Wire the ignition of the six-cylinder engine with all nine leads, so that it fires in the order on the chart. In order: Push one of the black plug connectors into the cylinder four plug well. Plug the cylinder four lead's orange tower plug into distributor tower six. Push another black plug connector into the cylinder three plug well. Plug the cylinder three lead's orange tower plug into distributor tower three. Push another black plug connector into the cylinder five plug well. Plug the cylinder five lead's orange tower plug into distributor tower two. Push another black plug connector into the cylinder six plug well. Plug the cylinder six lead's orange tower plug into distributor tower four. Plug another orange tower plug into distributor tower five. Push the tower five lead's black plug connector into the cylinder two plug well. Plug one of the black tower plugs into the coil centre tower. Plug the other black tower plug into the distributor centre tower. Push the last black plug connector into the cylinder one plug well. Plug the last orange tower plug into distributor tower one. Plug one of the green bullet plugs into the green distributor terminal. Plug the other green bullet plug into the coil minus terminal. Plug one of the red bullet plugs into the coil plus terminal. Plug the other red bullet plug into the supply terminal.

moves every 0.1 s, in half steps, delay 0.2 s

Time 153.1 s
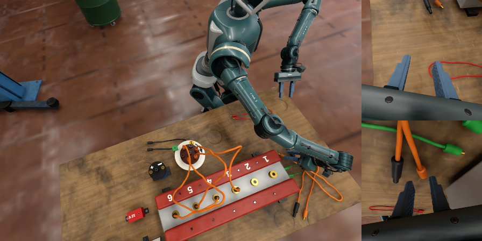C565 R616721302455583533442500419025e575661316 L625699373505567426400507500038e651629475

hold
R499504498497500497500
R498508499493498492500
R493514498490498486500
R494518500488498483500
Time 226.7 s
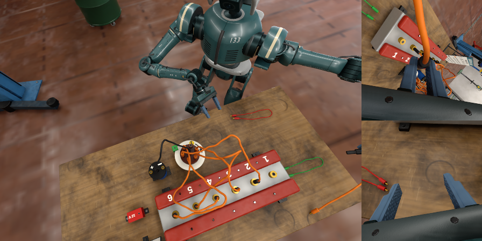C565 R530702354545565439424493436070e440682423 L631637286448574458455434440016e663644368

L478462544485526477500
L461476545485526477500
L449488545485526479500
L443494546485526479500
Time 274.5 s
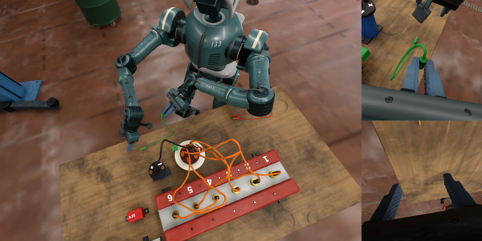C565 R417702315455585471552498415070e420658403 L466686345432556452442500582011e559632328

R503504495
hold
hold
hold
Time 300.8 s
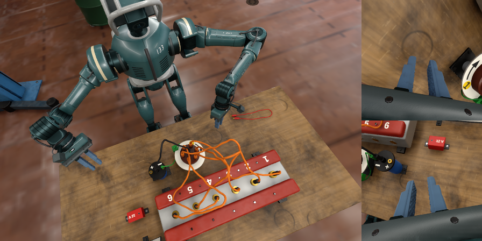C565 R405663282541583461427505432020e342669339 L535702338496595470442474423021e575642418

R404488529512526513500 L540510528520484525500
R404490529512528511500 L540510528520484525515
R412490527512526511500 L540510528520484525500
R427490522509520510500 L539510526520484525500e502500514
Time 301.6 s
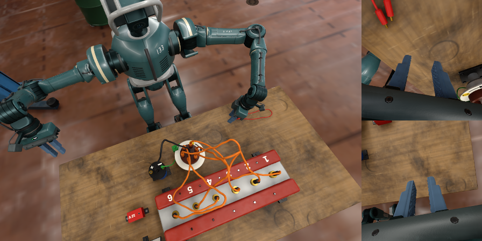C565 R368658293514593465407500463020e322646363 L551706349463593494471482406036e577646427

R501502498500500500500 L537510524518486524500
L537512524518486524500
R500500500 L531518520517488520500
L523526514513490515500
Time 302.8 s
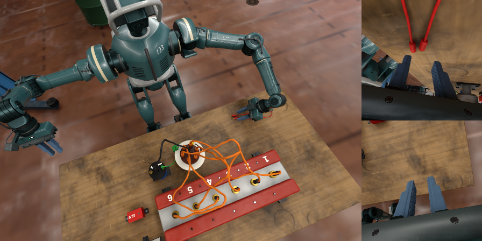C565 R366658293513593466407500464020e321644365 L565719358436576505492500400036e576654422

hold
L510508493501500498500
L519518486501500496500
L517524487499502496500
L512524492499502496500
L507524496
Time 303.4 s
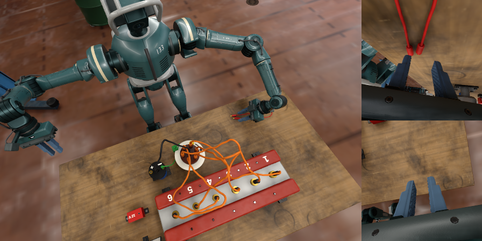C565 R366658293513593466407500464020e321644365 L567721357437577505492500400036e576654420

L504522499
L501516502
L500510506
L500504515
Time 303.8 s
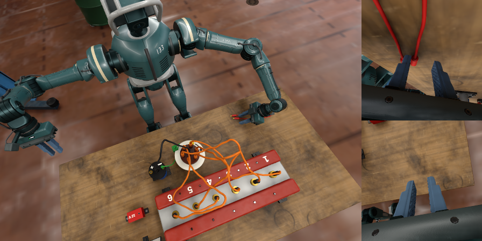C565 R366658293513593466407500464020e321644365 L569726356438578505491500400036e575657417

L498500521500500500486
L498500520
L498500513
L492500502
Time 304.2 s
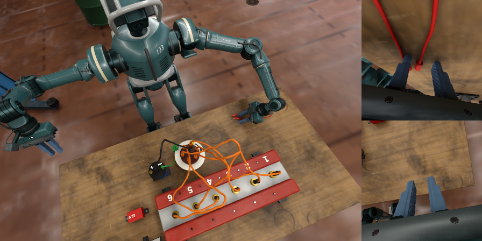C565 R366658293513593466407500464020e321644365 L569727358438578505491500400030e575657420

L486500494
L483500493e500492494
L484500496
L489500499
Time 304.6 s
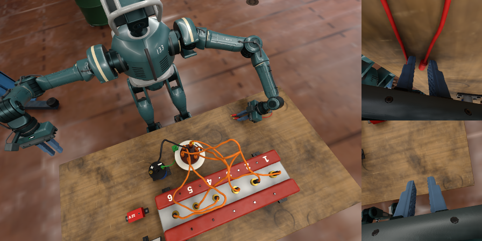C565 R366658293513593466407500464020e321644365 L567727359438579505491500400022e576657421

hold
hold
L501502502500500500479
hold
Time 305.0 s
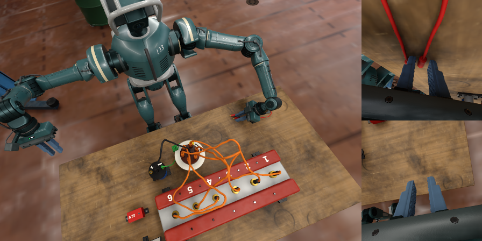C565 R366658293513593466407500464020e321644365 L565727359438578505491500400022e576655421

hold
hold
hold
hold
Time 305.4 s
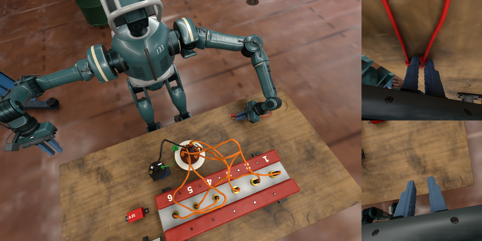C565 R366658293513593466407500464020e321644365 L565727359438578505491500400011e576655421

L500490500
L500476500
L499456498
L498440499498502501500
L490424501493508498500
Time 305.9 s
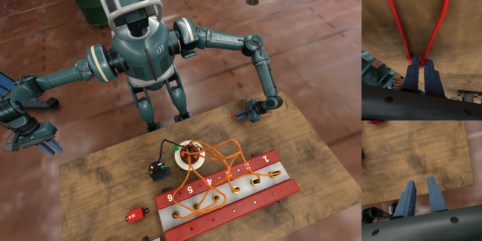C565 R366658293513593466407500464020e321644365 L565724359438579505491500400011e576655422

L482414503487512498500
L474406504482518495500
L468402504477524494500
L464400505475528495500
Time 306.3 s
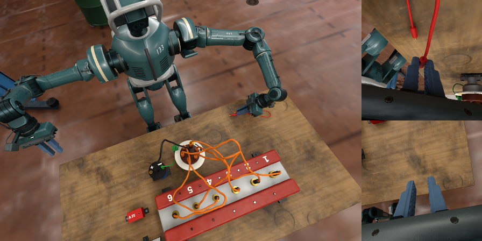C565 R366658293513593466407500464020e321644365 L562707359440580504485493401011e577650428

L464400507475526495500e499474525
L464400505475526495500e499474517
L464398505475528495500e498474513
L464398505475528493500e498478507
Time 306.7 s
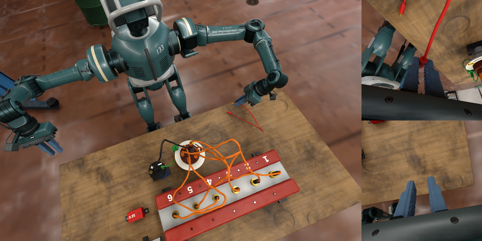C565 R366658293513593466407500464020e321644365 L555686361445583499466477409011e577645434

L462396505473526494500
L462398505474526495500
L464400505475526495500
L463400503475526493500
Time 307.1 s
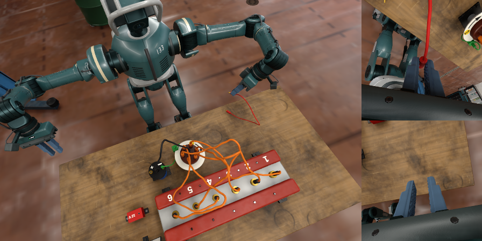C565 R366658293513593466407500464020e321645364 L547664362448585494447462424011e577640436

L463398503475528493500
L461398503475528493500e492460480
L459402502473526494500
L449418497475526495500
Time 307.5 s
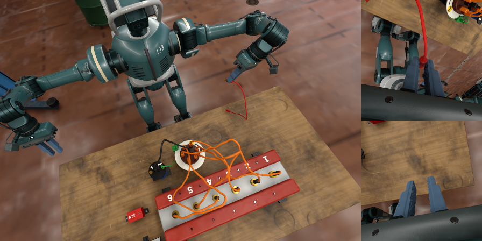C565 R366658293513593466407500464020e321645364 L539642362451586488432453444011e576634433

L438436487475526495500
L420458478475526493500
L406474474473526494500
L401482469475524495500e484474461
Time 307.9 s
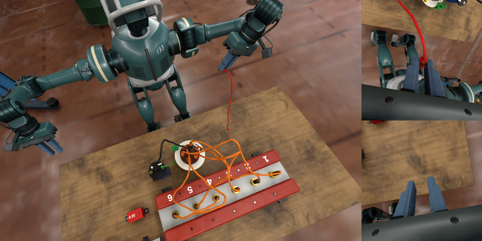C565 R367658293513593466407500464020e321644364 L527626361452586481420448468011e574626427

Re499494502 L400486467475524495500e481470458
L400486467475526495500e477470453
L398486468474526495500
L396486469473526494500
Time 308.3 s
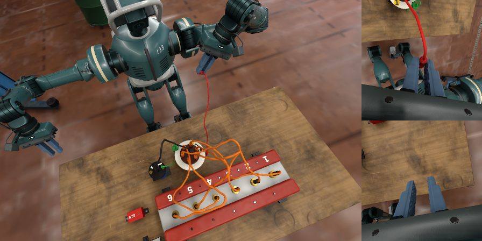C565 R366658293513593466407500464020e321644365 L506622354452584474414449493011e570620418

L396486469473526494500
L398486468475524495500e459470446
L403486469475524495500e453468449
L400486467473526494500e449470449
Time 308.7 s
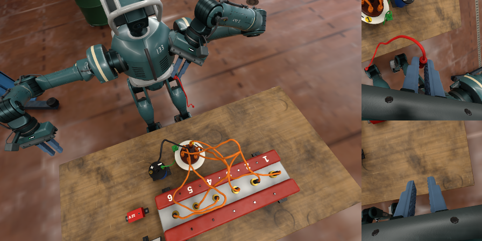C565 R366658293513593466407500464020e321644365 L484619348450581468413455520011e563614406

L400486466473526494500e444474446
L402488459473526494500e440480445
L405492449474526495500e437486444
L409498442474524495500e435492444
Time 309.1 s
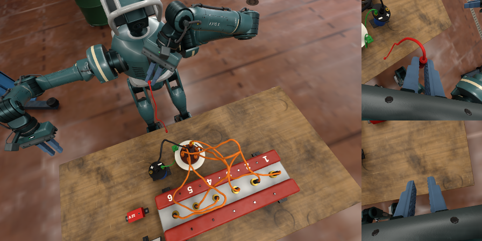C565 R366658293513593466407500464020e321644365 L462616340448577463417465544011e552608394

L412502437474524495500e434498447
L415504434473526494500
L415504432473526494500
L414504430473524494500
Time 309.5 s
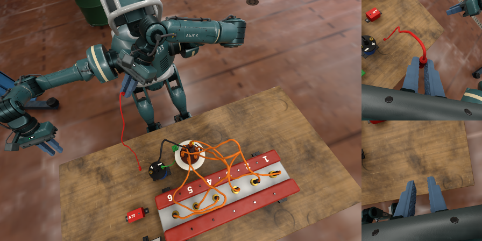C565 R366658293513593466407500464020e321644365 L443615328443572459426479564011e537605383

L415502432474522495500e419512460
Re501498502 L423502438478518496500e424510469
L436504446485514498500e430510475
L457502463492508500500
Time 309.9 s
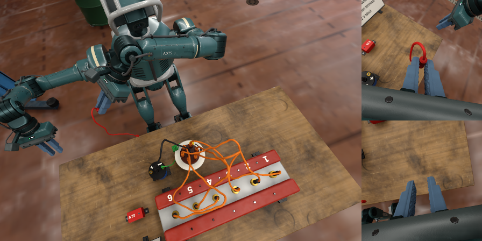C565 R366658293513593466407500464020e321644364 L424616314439566457439495579011e520608372

L477500478496502501500
L491498490
L497500497
hold
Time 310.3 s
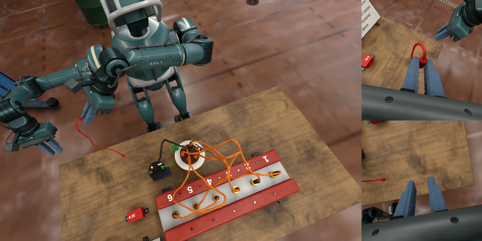C565 R366658293513593466407500464020e321644365 L416617307437564456443500582011e509610368

L502500499
hold
hold
hold
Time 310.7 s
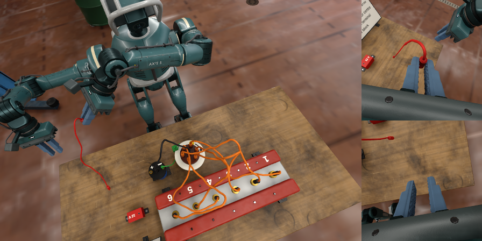C565 R366658293513593466407500464020e321644365 L416617306437564456443500582011e508610368

hold
hold
hold
hold
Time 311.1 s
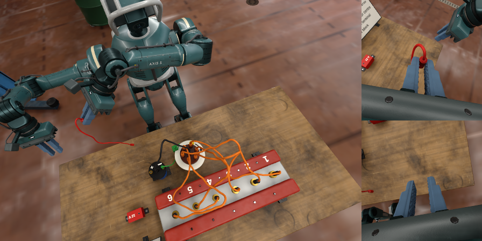C565 R366658293513593466407500464020e321644365 L416617306437564456443500582011e508610368

hold
hold
hold
hold
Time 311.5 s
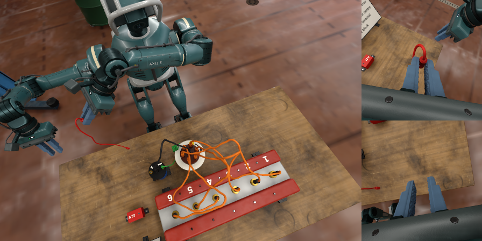C565 R366658293513593466407500464020e321644365 L416617306437564456443500582011e508610368

hold
hold
hold
hold
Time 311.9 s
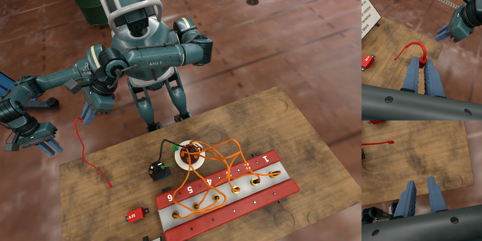C565 R366658293513593466407500464020e321644365 L416617306437564456443500582011e508610368

hold
R502504501501498502504 L499508498
R506508500501492504500 L498520494
R515514500502484508500 L498540486
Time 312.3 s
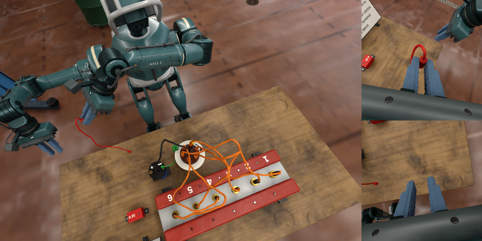C565 R366658293513593466407500464020e321644365 L416617306437564456443500582011e508610368

R521522500502476512500 L496558480
R525528501502472514500 L495570476
R528528502503468516500 L494574479
R530528501503466518500e519524467 L496572480e505528488
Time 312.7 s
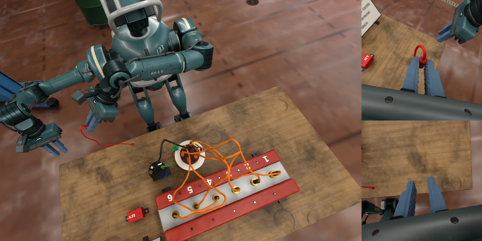C565 R370662293511594469413494452023e323649360 L415627303437564456443500582011e509614366

R530528501503466518500e519512471 L502570485
R528526502503468518500e513508479 L518564503500498500500
R528528502503468516500e513506481 L534560523500496500500
R528528502503468516500e516506478 L550554541500494500500
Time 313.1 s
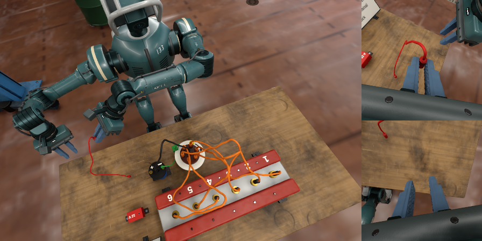C565 R376668294506596474428486432024e327654353 L415642300437564456443500582011e510621363

R528528502503466518500e516504478 L559550555499492498500
R528528502503466518500e516504478 L565548562501492498500
R528528502503468516500e518506478 L565550564502492499500
R529528500503468516500e518506478 L565552564502492499500
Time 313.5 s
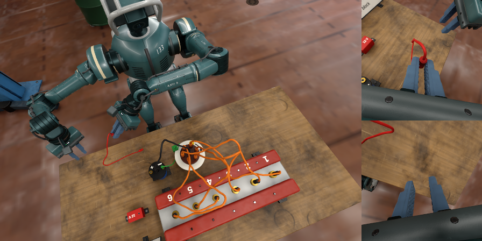C565 R382674294500597477450480416024e330656349 L426653309440564452438501579011e524621367

R529528500503466518500e520504477 L565550562502492499500
R527526500503466518500e519498480 L563548563502492499500e565518535
R527528500505468515500e517498480 L562548561500494500500e561526536
R527528500503468516500e521502479 L559546557499494498500
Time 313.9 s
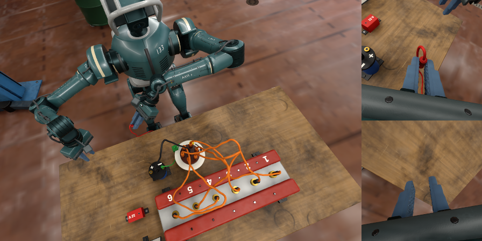C565 R388680294493598479475478406024e334657344 L440664322443564449433500575011e540621374

R527528500503468516500e523504479 L551540551501494498500
R527526500503466516500e518498482 L536528535502494499500
R527526500503466516500e518492482 L520516519
R529528498503468518500e521492479 L509508508
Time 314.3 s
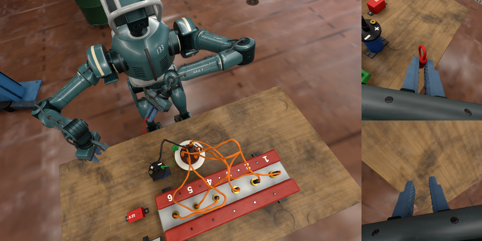C565 R394685294487597479501479402024e338657340 L452673334446564446430500571011e552626382

R529528500503468518540
R527526500503468516540
R527526500503466516540e522504483
R529528498503466516532e525492480
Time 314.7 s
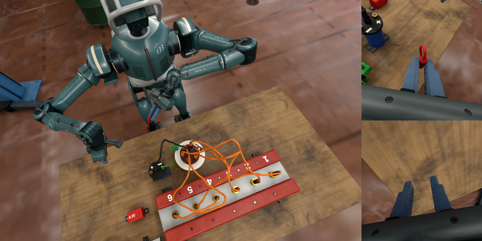C565 R400691294480595478527483405033e343656335 L453674336446565446429500571011e555628384

R529526498503468516500
R527526498503468518500
R527526500503468516500e526502484
R527526500502470514500e524490484
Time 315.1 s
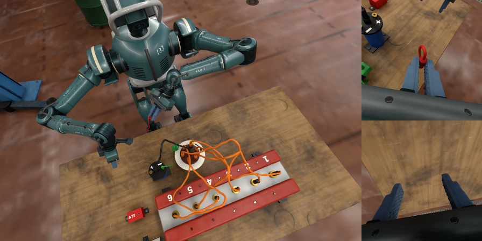C565 R405697294475593474551491415069e348656331 L453674336446565446429500571011e554628384

R523522499503474511500
R516516499503482510500
R508510500502490506500
R504506501
